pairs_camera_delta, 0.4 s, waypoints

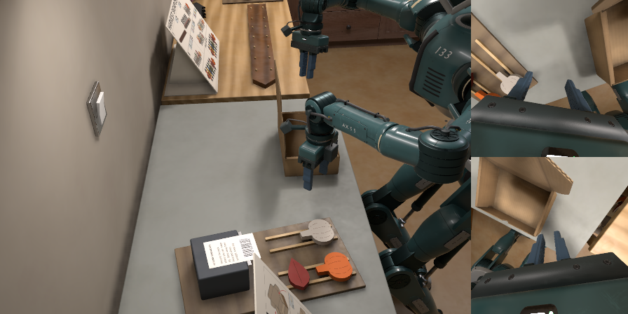R 218 -256 1522, -4 91 41, -62 -35 71, 20. L 203 51 1256, 3 78 62, 61 -51 61, 66. Base. Camera 927, -5 -78 -62

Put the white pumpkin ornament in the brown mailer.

R: position x=-14 y=-27 z=+1 rotation rx=-6.0 ry=-14.9 rz=-6.7 grip=+2 | L: position x=-7 y=+36 z=-35 rotation rx=+0.4 ry=+12.8 rz=+9.8 grip=+11 | base forward=+0 left=+0 turn_left=+0.0
